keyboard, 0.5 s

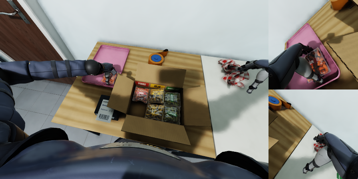R 493 389 276, 0 100 0, 12 0 99, 96, tips 15 -12 123, 21 106 124, 4 106 125, -13 107 122, -28 104 102. L -159 573 434, 0 100 0, -25 0 -97, 96, tips 15 10 123, 21 -104 125, 4 -104 125, -13 -105 122, -27 -100 105. Base. Head 7 60. Camera 607, 0 87 50, 100 0 0

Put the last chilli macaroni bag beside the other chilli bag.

L> x24 thumb 0 -13 1 index 0 14 0 middle 0 15 0 ring 0 14 0 little 0 11 5
